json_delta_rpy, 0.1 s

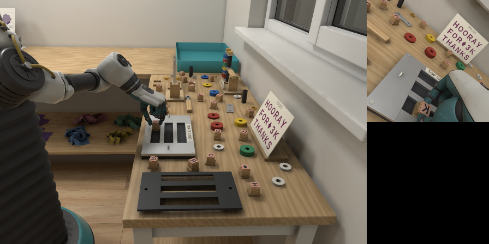R 295 -489 44, 3 -5 -100, 49 -87 6, 8, tips 15 30 124, 15 62 125, 6 45 63, -10 43 56, -22 42 51. Base. Camera -396 -936 473, 79 39 -46, 46 -89 2

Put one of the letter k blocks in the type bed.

{"arm": {"position": {"x": 0.2, "y": -0.3, "z": -0.9}, "rotation": {"roll": 0.6, "pitch": 0.6, "yaw": 0.0}, "grip": 0.00}}
